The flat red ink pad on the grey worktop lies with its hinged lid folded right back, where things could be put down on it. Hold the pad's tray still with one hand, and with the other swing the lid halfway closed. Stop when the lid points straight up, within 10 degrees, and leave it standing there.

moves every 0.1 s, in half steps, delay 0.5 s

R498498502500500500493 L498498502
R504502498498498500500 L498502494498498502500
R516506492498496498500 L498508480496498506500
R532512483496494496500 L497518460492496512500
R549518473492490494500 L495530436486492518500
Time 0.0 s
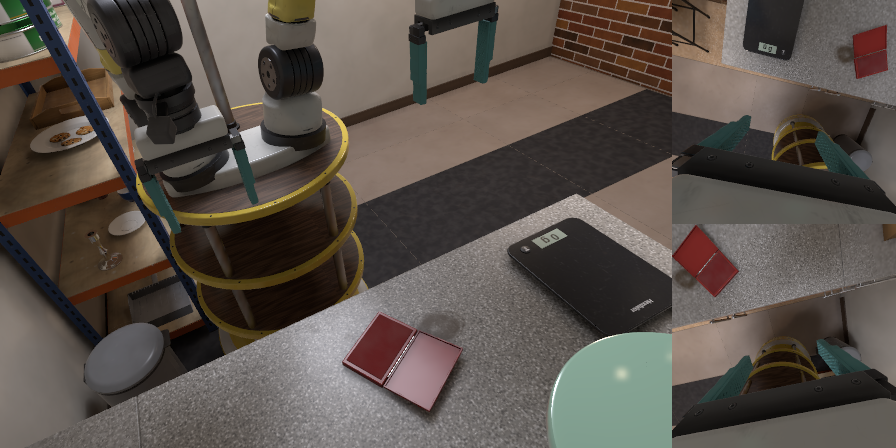C541 R440592372500600500409500458110e390491436 L537575417500600500409500458110e486491487

R561526467490486492500 L494538418482490522500
R569530463490484490500 L492542410481488526500
R571532459488484490500 L492542404479488526500
R573532459488484490500 L492544402477488526500
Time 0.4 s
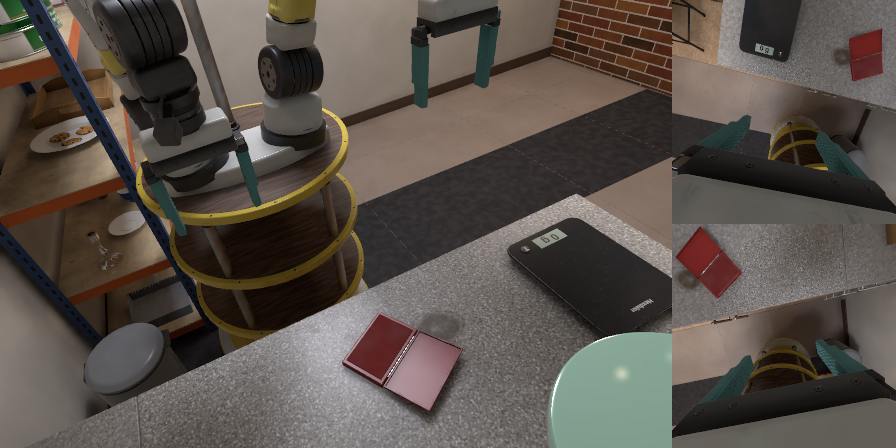C541 R443593370501600499410500456103e391491435 L537576413497600498410496457110e487491485

R573534461488484490500 L492544402477486528500
R573536459488484490500 L492544402477486528500
R571538461486484490500 L492546404477488528500
R569540461486484490500 L488546404477488528500
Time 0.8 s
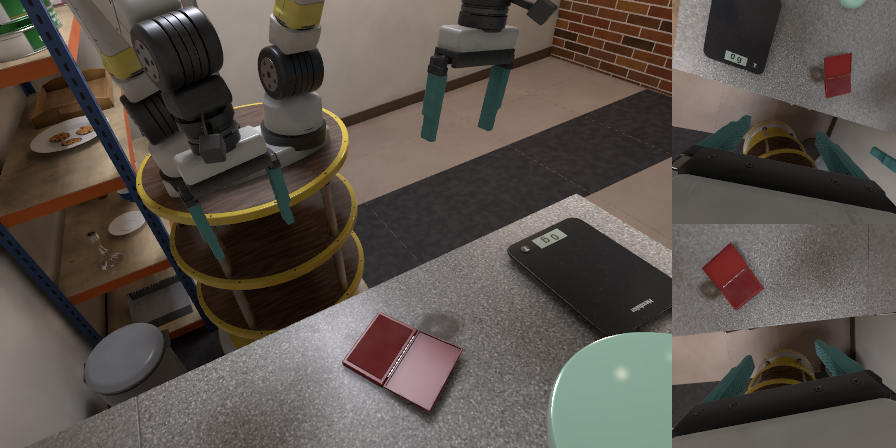C541 R457599362507599493415502447103e397494428 L536585394480597484416475451110e495496474

R567542461488484490500 L488548406477486528500
R565546463488484490500 L488550406477486528500
R561550465488484490500 L484552410477486528500
R557554467488484490500 L484552414477488526500
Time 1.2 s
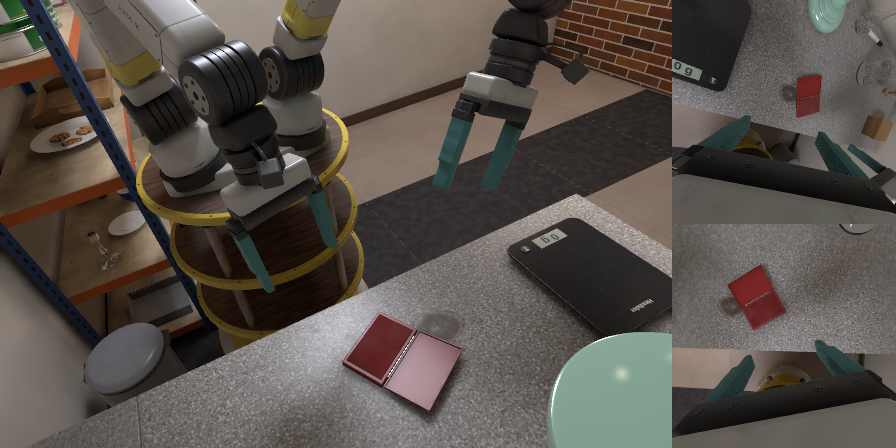C541 R474607353515598486423503436103e406499419 L535595372463587467429451450110e507506462

R547554473488486492500 L481550426480488524500
R536550479490488492500 L479548440484488522500
R522540486494490494500 L481536458486492516500
R510528492496494496500 L486526476490494510500
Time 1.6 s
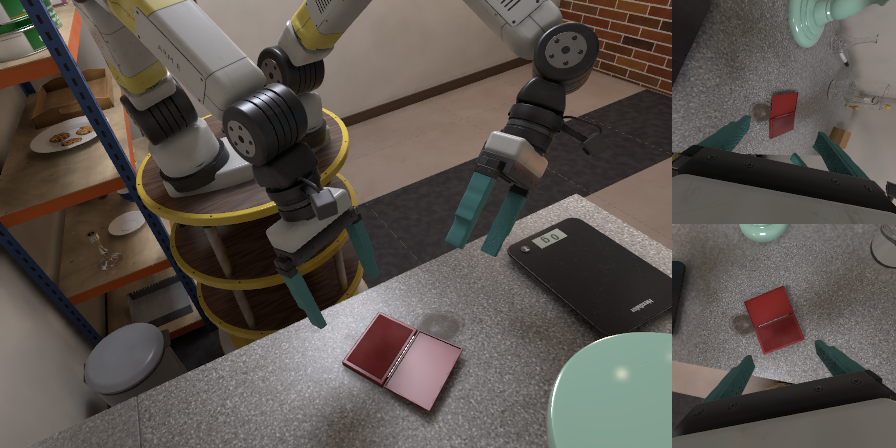C541 R489617345524595480432502427103e415506410 L533607351450571450447430453110e519520452

R504514498496496496500 L490514490
R500504500 L494502498498498502500
L496498500
hold
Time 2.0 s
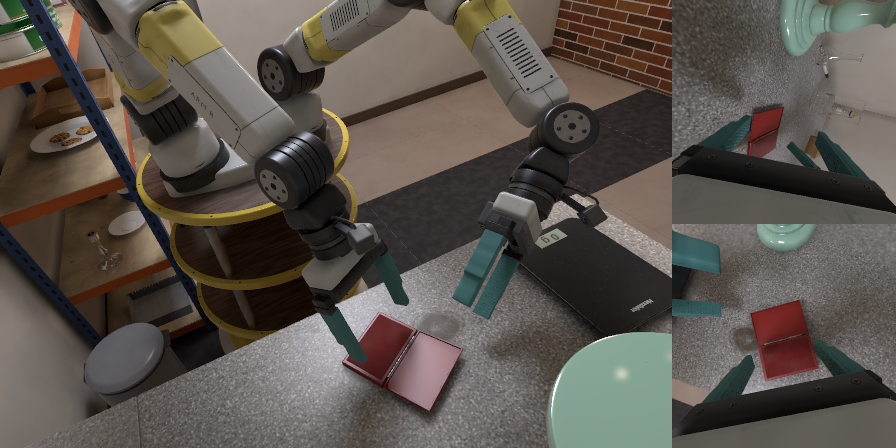C541 R499629339532592476440500420103e421515402 L529618336444554437464416460110e528535446

hold
hold
R496498502
R494498502 L496498504
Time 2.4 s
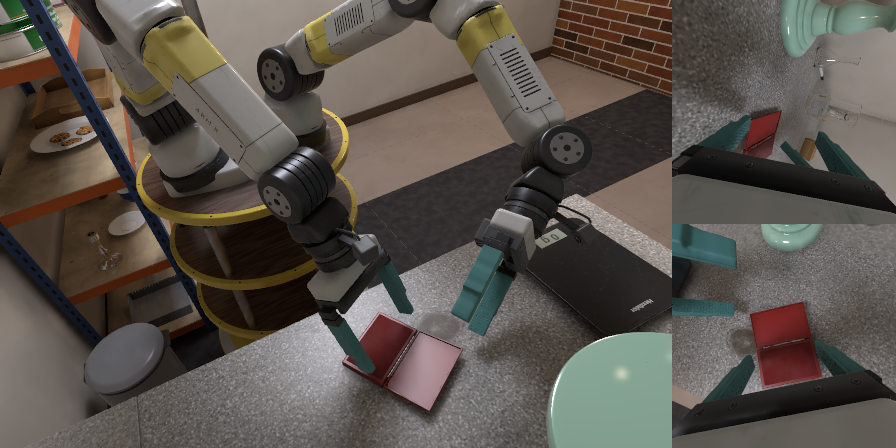C541 R501632338535591475442500419103e422517400 L528621333444550434468413462110e531540445

L494496504
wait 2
L498500500
R498506502 L498504500
R498514502 L496510500
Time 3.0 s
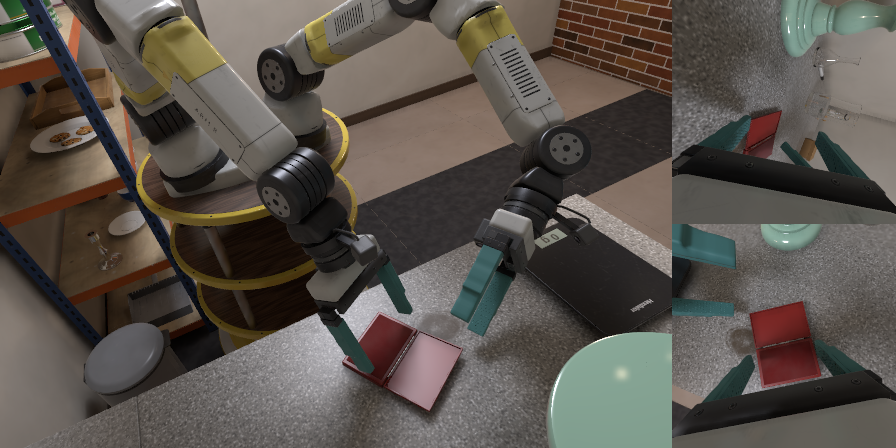C541 R500632338535591475442500419103e422517400 L528621333444550434468413462110e531540445

R498518500 L496518498
R498520500 L494522496
R500518500 L492520494
R500514502 L490514492
R498508502 L490508492
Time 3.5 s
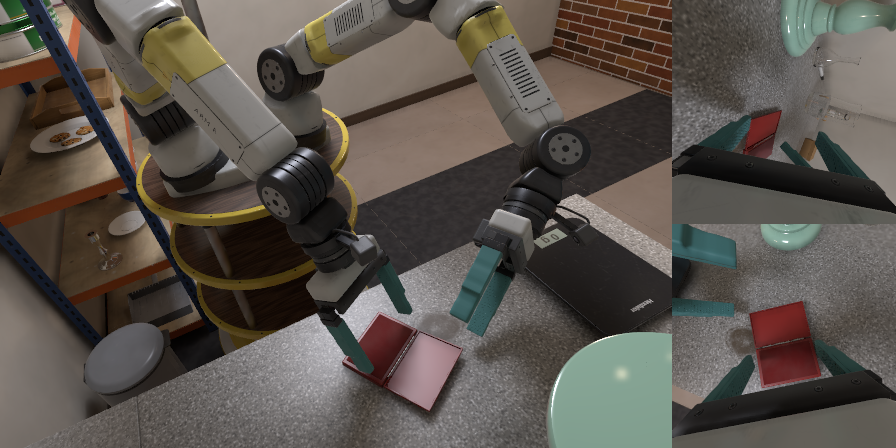C541 R500633338535591475442500419103e422517400 L528621333444550434468413462110e531540445

R496506502 L490502492
L488498492
L486498490
R496506502502500502500 L486498488
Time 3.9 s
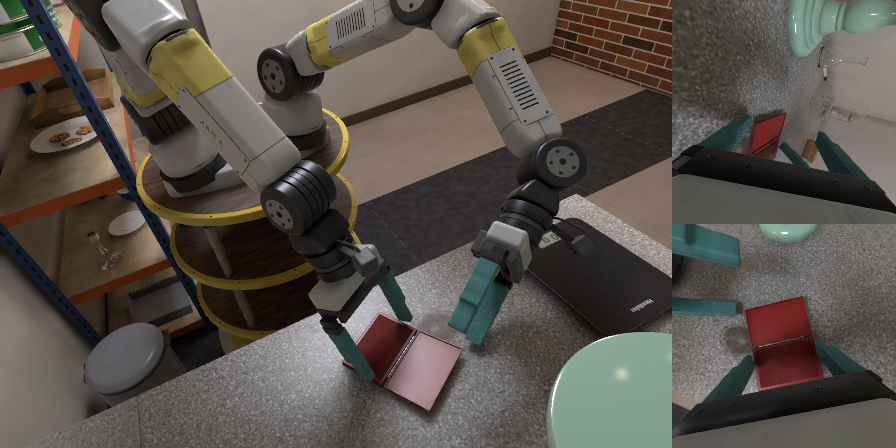C541 R500637338534591475442500419103e424520398 L527626332444550434468413462110e532543443

L488498490
L488492494
R498506504 L486486498
R498506504500500500500 L486478502
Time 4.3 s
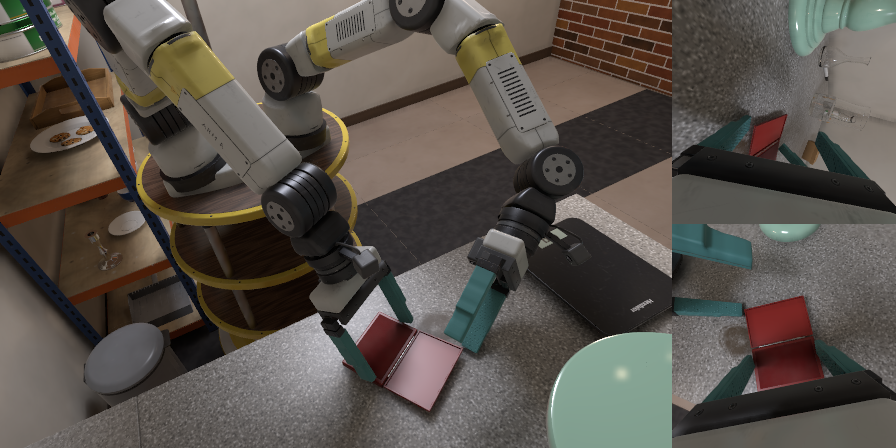C541 R501638338535590475442500419103e424520398 L525627330444550434468413462110e531544442

L488472504
L486470508500502500500
L482468512
L480470514
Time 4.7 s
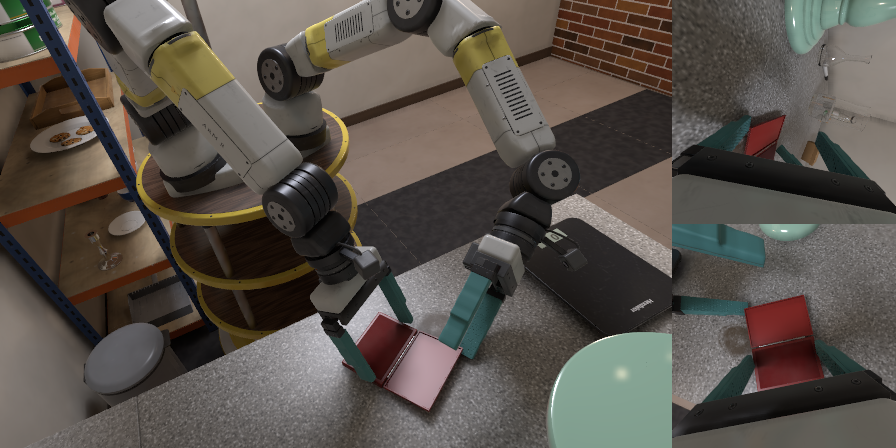C541 R500638338534591475442500419103e424520398 L523627328444550434467414462110e530544440

L478474516
L476476516
L476478518
L476484518
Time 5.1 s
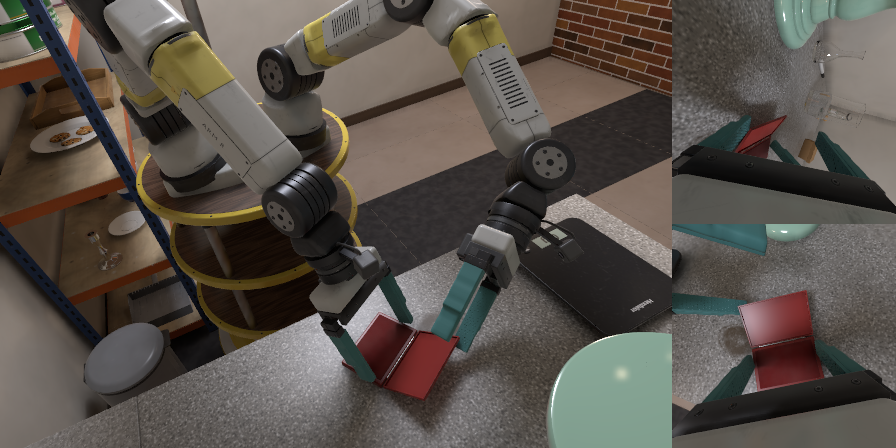C541 R500638338534591475442500419103e424520398 L520622328443550435467414462110e528540442

L476486516
L480488514
L486490512
L490494508
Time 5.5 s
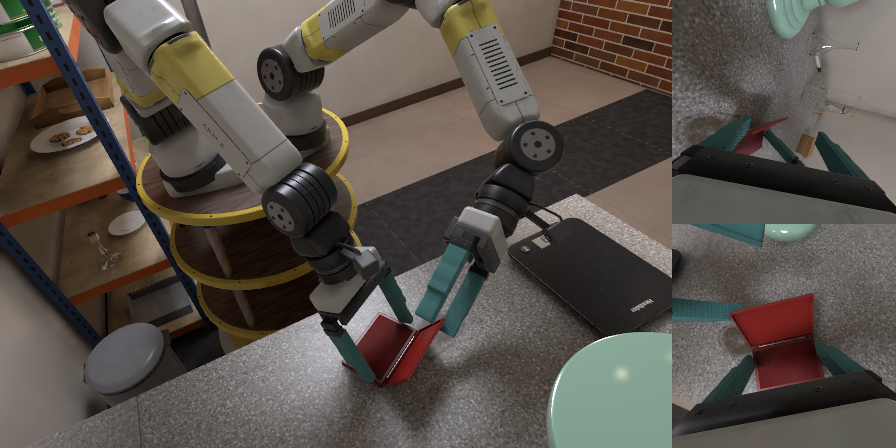C541 R500638338534591475442500419103e424520398 L516616331443550435467413462110e526534445

L492494506
hold
L498498502
hold
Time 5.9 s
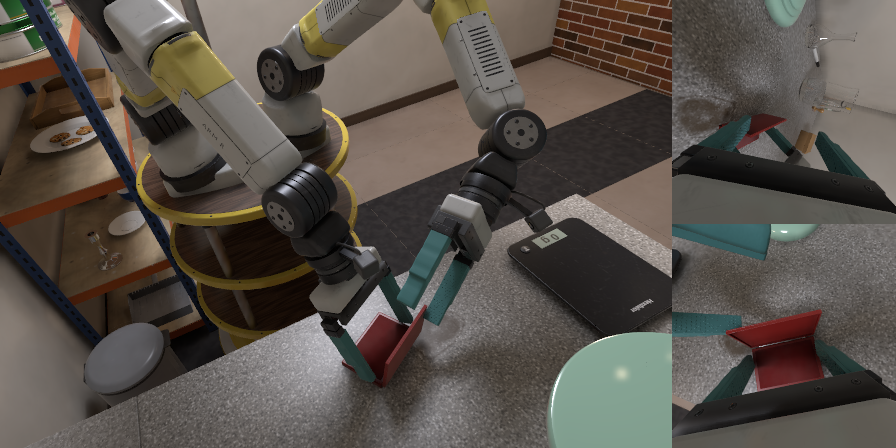C541 R500638338534591475442500419103e424520398 L511613334443550435467413462110e525529448

hold
R494484506 L516490510
R490458510500500500507 L534480523
R480428516 L543464537
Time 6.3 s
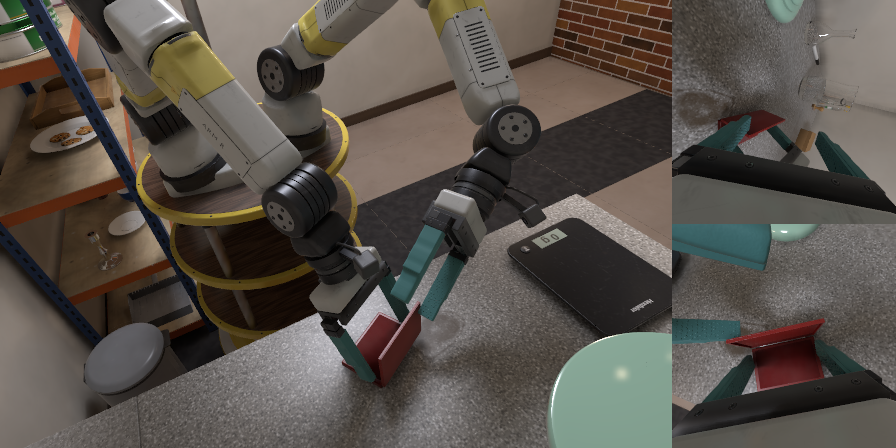C541 R500638338534591475442500419103e424520398 L510612335443550435467413462110e524528449

R470414521 L545450545
R463412527 L543440549
R463418529 L537440547
R468436523 L527450539
R476454518 L517462528
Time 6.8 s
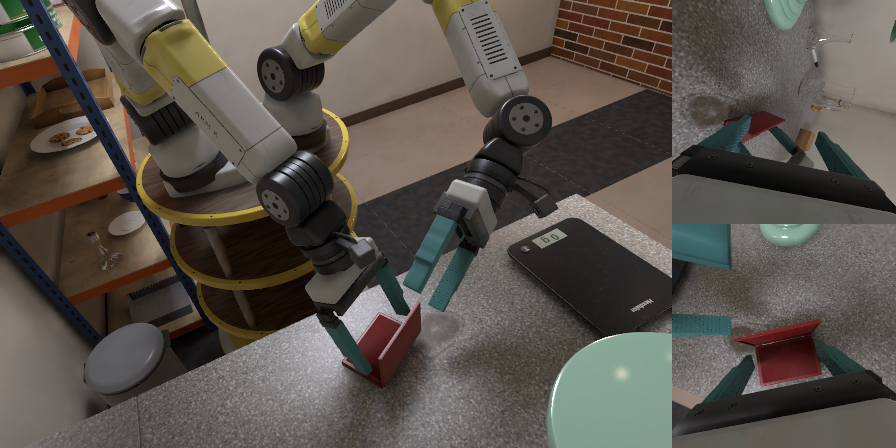C541 R499632339534591475442500419103e422517400 L515609339443550435467414462110e525527451

R486476510 L508480514
hold
hold
hold
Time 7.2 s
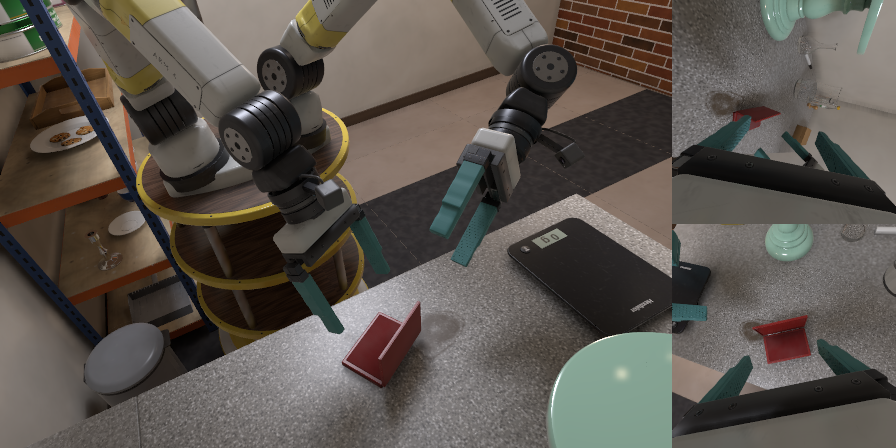C541 R492614345535590475442500419110e412506409 L524597349443550435467413462110e524520459

R498498502
hold
hold
hold
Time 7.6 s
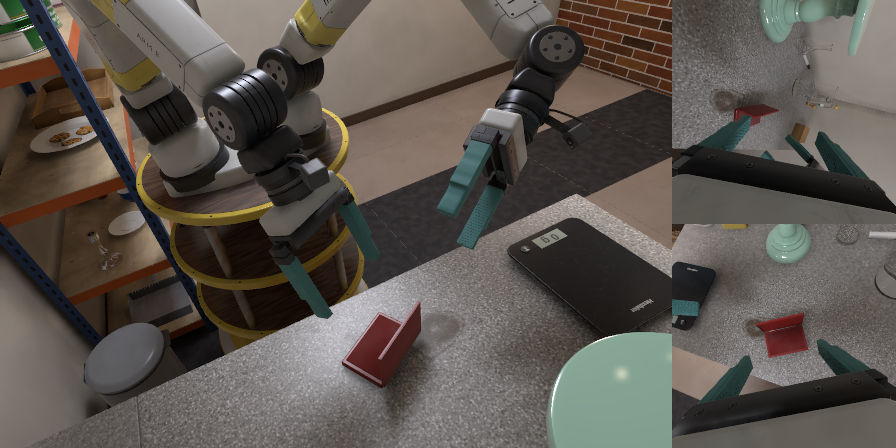C541 R489609346534591475442500419110e408503413 L526594351443550435467414462110e523518462

hold
hold
hold
hold
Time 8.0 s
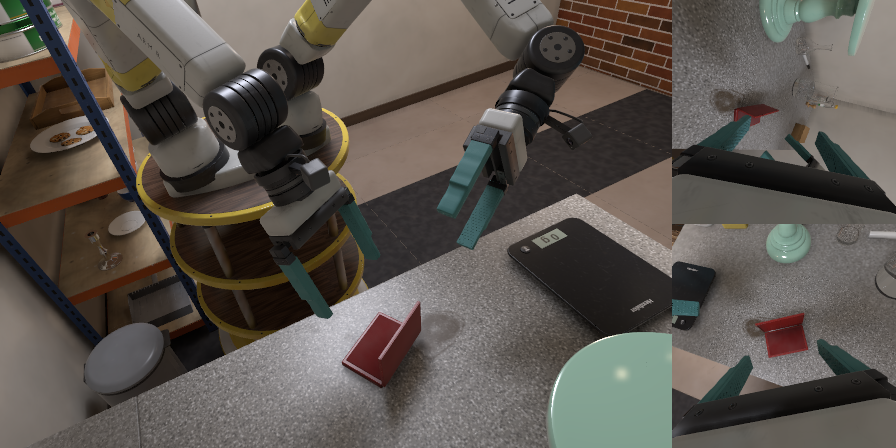C541 R489609346534591475442500419110e408503413 L526594351443550435467413462110e523518462

hold
hold
hold
hold
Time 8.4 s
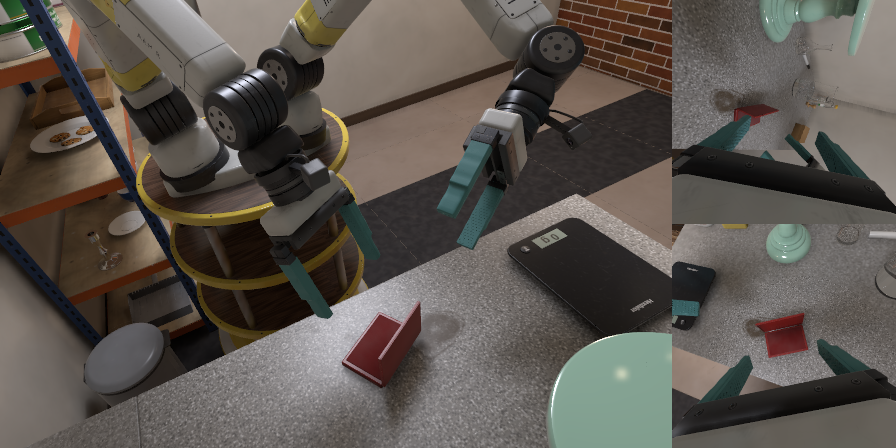C541 R489609346534591475442500419110e408503413 L526594351443550435467413462110e523518462

done
